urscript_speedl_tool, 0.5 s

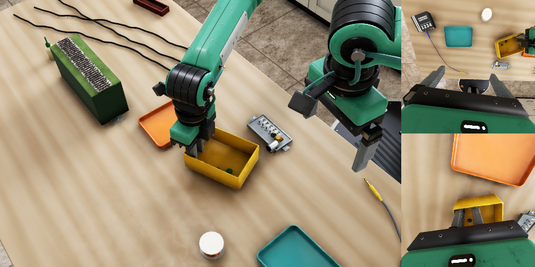R -69 853 618, -1 100 -3, 52 4 86, 18. L 165 579 438, 0 100 0, -48 0 88, 110. Camera 886, -5 79 62, 100 7 0

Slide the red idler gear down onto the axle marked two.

speedl(in_tool([0.005, -0.003, 0.025, 0.00, 0.00, 0.00]), a=5) # right
rq_move(213) # right
speedl(in_tool([0.000, -0.001, 0.000, 0.00, 0.00, 0.00]), a=5) # left
rq_move(0) # left
